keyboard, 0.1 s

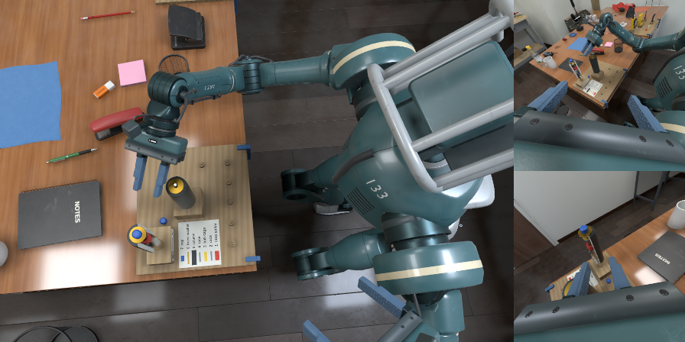R -220 747 206, -26 54 -80, -95 1 32, 35. L 128 575 -23, -61 51 60, 79 36 50, 110. Base. Camera 952, 1 95 31, 100 -1 0

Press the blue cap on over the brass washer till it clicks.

R> a8 f13 s6 q4
